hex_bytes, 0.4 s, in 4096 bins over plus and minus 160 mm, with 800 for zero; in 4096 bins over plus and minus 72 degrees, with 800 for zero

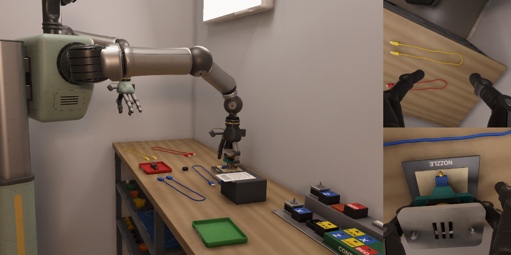R 168 380 1465, 0 100 2, -27 -2 96, 72, tips 0 -50 145, 23 77 145, 0 40 146, -23 78 145. L -324 220 1784, 0 100 0, -65 0 76, 70, tips 0 44 145, 23 -102 129, 0 -43 147, -23 -103 129. Base. Camera 431, 0 16 99, 100 -2 0

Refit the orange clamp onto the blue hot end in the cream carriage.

8008028428008017FA8B1800800800800800800800800800800800800800800800800800800718800800800800800800800800800800800800800800800
